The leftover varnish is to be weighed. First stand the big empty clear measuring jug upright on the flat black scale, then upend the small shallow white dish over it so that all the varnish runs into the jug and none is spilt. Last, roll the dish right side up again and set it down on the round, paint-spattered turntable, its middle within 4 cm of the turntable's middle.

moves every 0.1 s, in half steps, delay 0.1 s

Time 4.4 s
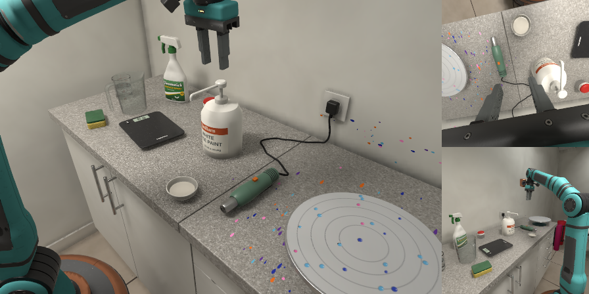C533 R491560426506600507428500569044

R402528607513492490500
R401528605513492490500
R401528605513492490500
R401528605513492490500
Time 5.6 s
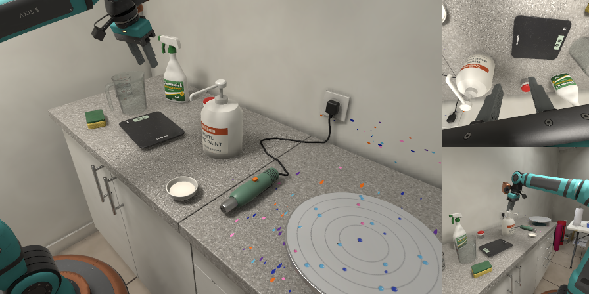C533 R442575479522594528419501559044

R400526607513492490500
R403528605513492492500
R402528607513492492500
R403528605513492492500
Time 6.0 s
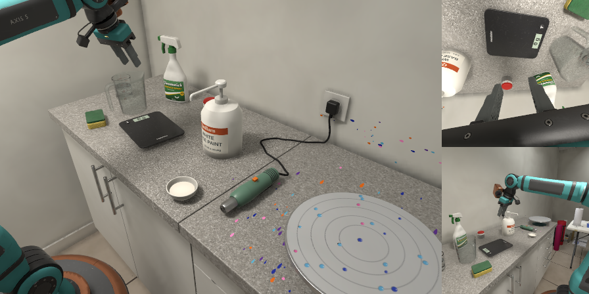C533 R425580496526590535417502555044

R400526607513490490500
R400528607513490490500
R402528609513490490500
R404530609513492490500
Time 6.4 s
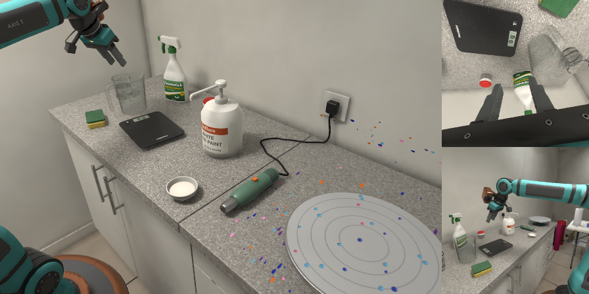C533 R407586516530585543414504551044

R406534609513492490500
R410538610513492490500
R420544609513490490500
R435550607513490492500
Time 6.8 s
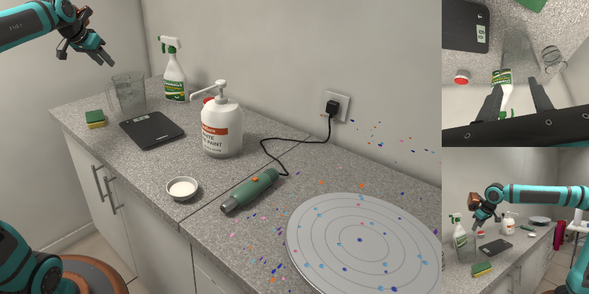C533 R394592532533580550412506548044

R457550591511492491500
R482544568509494493500
R499530540
hold
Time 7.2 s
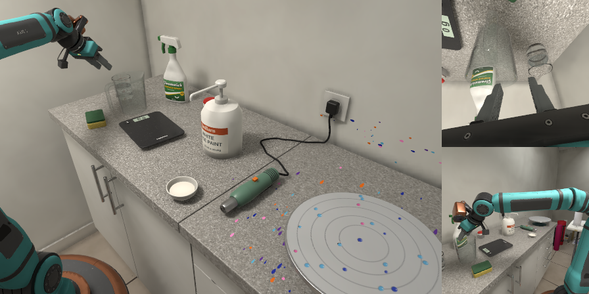C533 R389600545534576555411508545044

hold
hold
R500498498
hold
hold
R500496496
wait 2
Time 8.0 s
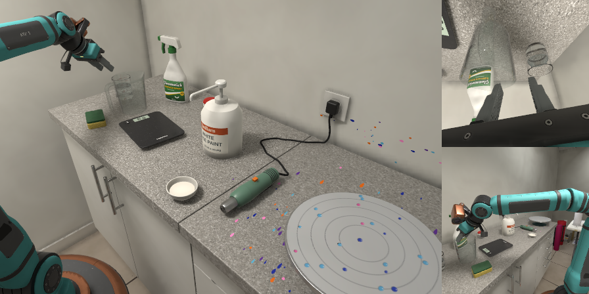C533 R389601546534576555411507545044

hold
R500500500
R505512507
R512526516
R519540526
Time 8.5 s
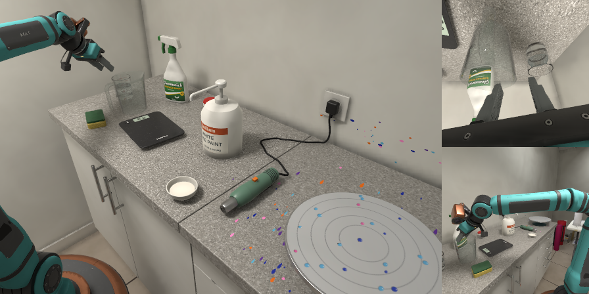C533 R389601546534576555411507545044

R522546531
R524550535
R526550535
R524546531502500500500
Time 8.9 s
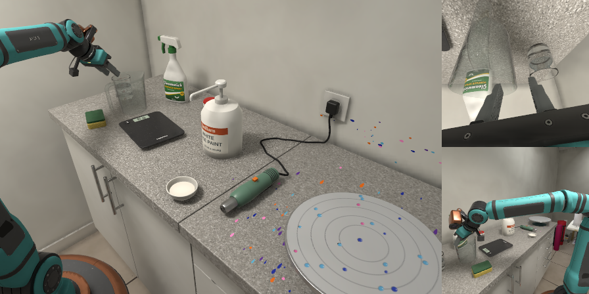C533 R394611553534576555411507545044

R519538524502500500494
R512524516
R505512507
R502502502
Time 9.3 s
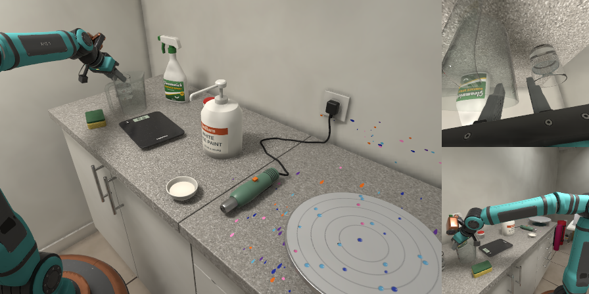C533 R396616557534576556411507545038

hold
hold
R500496498500500500469
hold
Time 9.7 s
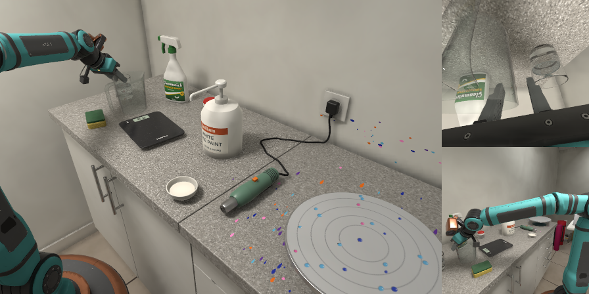C533 R396617557534576556411507545030

R500498498
hold
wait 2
R500480496
R503458494500502500500
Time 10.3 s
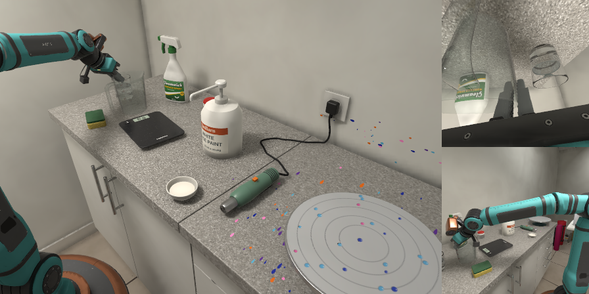C533 R396616557534576556411507545008

R513428477500506500500
R526416455500510500500
R546430423500512500500
R561456397500512500500
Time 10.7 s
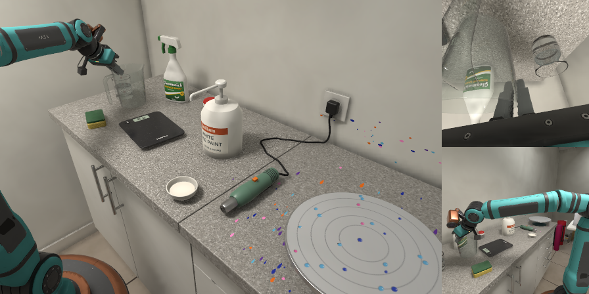C533 R400605551536576554413507548008

R571482384500510500500
R573492378500510498500
R575498378500510498500
R573502378500512498500
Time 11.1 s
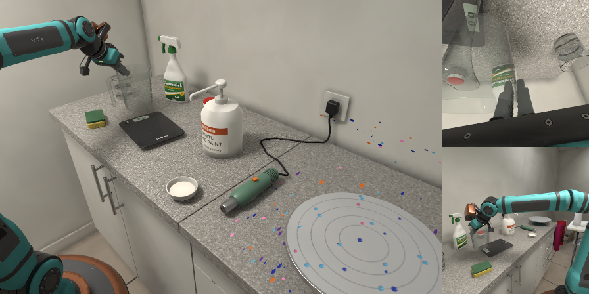C533 R414603530539576552416506554008

R571504382500512500500
R563508393500512500500
R548514417
R533518446498506498500
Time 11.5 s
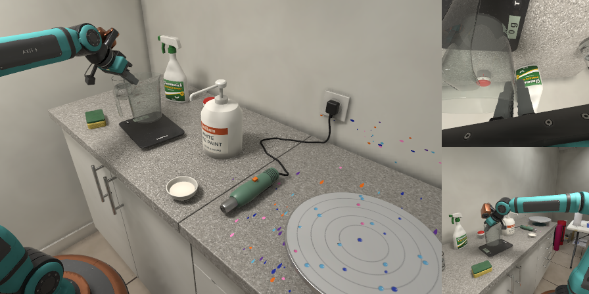C533 R424604514542576550419506559008

R516514472498504498500
hold
hold
R498498498
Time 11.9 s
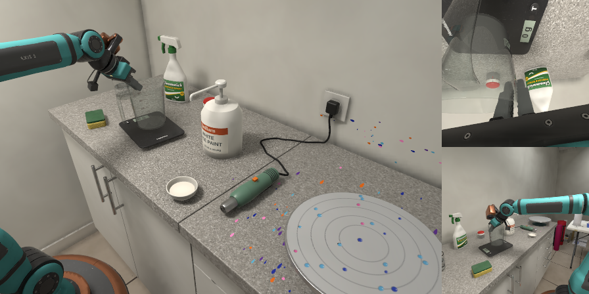C533 R426606511543576549420507560008

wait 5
R498496500
hold
hold
R498508498
R498520498
R498528498
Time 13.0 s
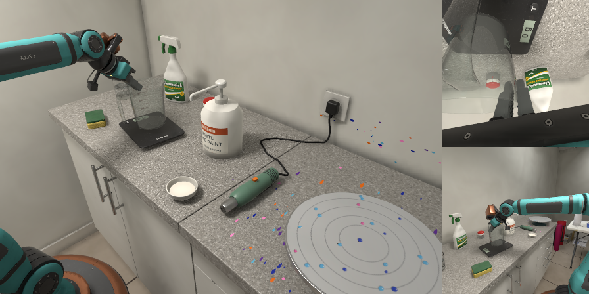C533 R426607511543576549420507560008

R498526498
R498516498
R498510498500500500530
hold
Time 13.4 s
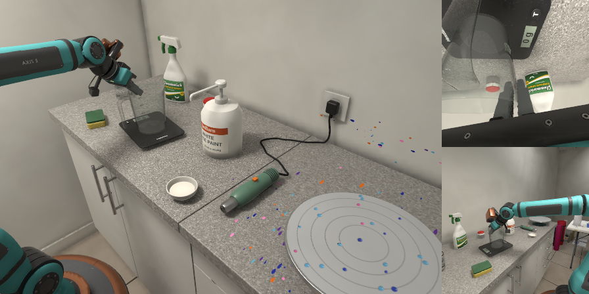C533 R426612511543576549420507560008

hold
hold
hold
hold
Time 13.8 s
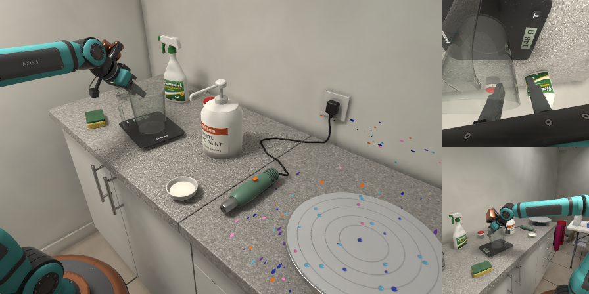C533 R426612511543576549420507560038

R491484489
R481466477
R464440461
R456422448500500500540
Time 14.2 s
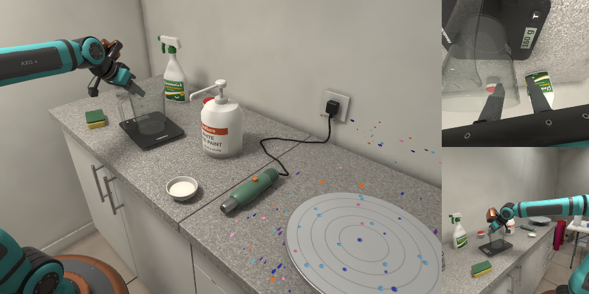C533 R423608508543576549420507560038

R460416429500504500540
R475420410500508500540
R503444394502516500540
R528470383502522500531
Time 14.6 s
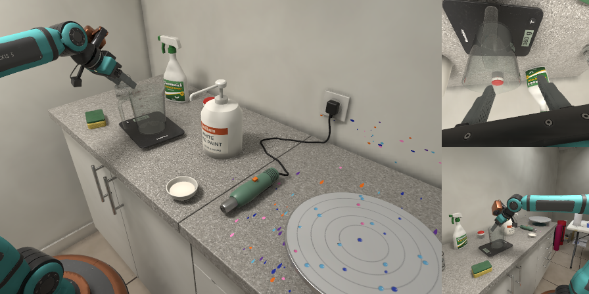C533 R419595495545576548422506563100

R547490375502526500500
R556498372502528500500
R558500372502528500500
R560500372502528500500
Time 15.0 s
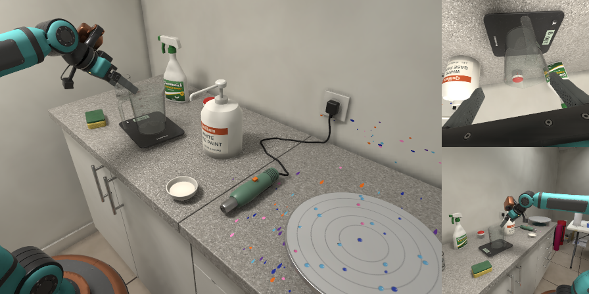C533 R426594477550575543431505572110

R558500372502528498500
R560502372500526498500
R558508374500528498500
R559520376500528500500
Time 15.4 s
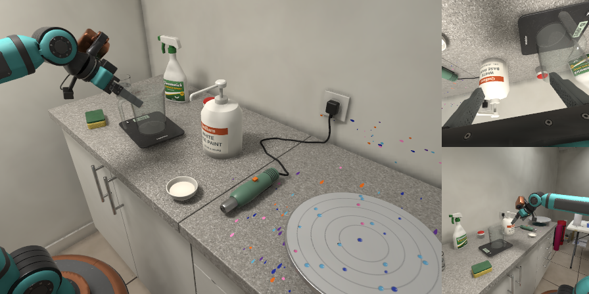C533 R436594456556574536443503582110

R557536378502528500500
R555550382502528500500
R552568389502528500500
R549580397500528500500
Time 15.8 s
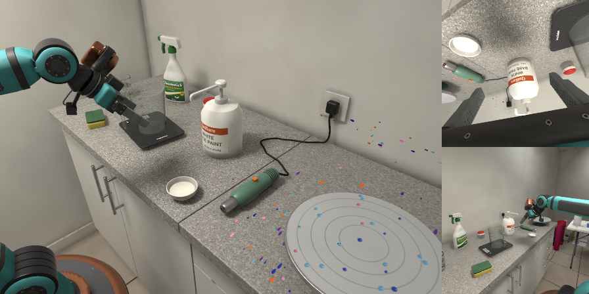C533 R445600436561574528456502590110

R546592405500528498500
R547598413500528498500
R547600425502526498500
R550594440502524500500
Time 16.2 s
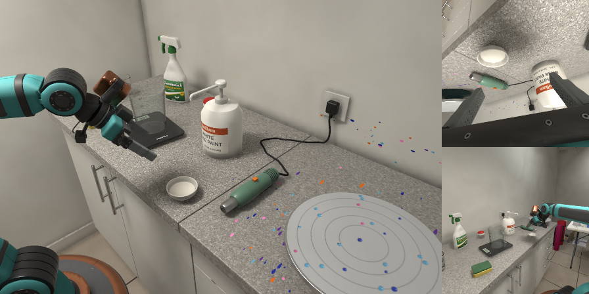C533 R454617419565574519472501596110

R545576461500520500500
R537554480500514500500
R521530492
R510512497500504500500
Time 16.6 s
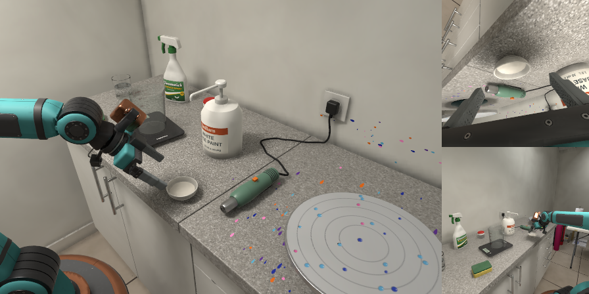C533 R461628414566574513481500598110

hold
hold
hold
hold
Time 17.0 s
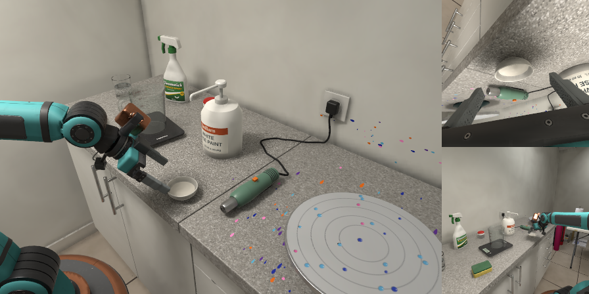C533 R461628414566574512482500598110

hold
hold
R500500500
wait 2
R510510499
R522522501
R534536502
R540544505
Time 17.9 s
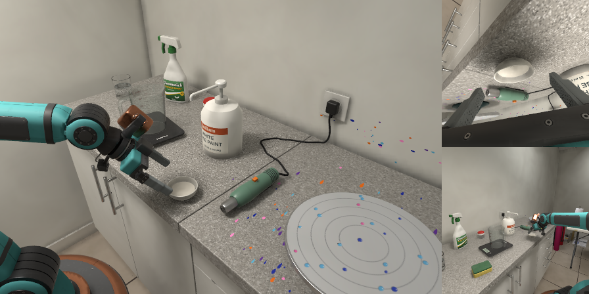C533 R464631415566574512482500598110

R542546505
R542548503
R538542503
R532534502500500500494
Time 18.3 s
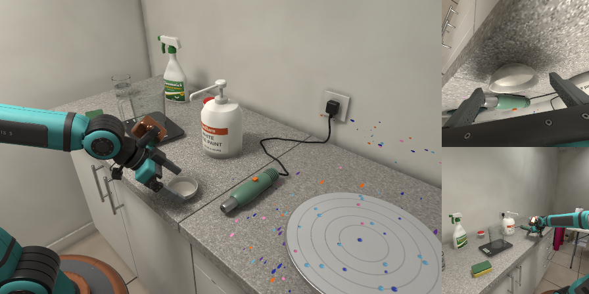C533 R471639416566574512482500598110

R520520502
R510510501
hold
hold
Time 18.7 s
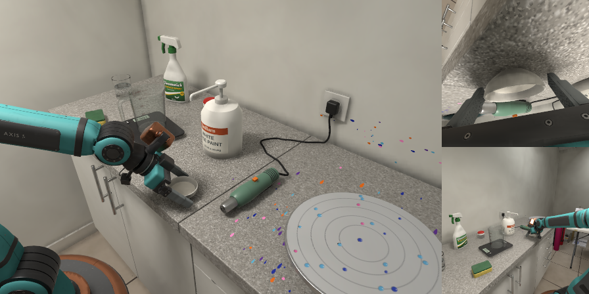C533 R474642416566574512482500598104

R498498498500500500460
R500498498500500500460
R500500498500500500460
R500500498500500500490
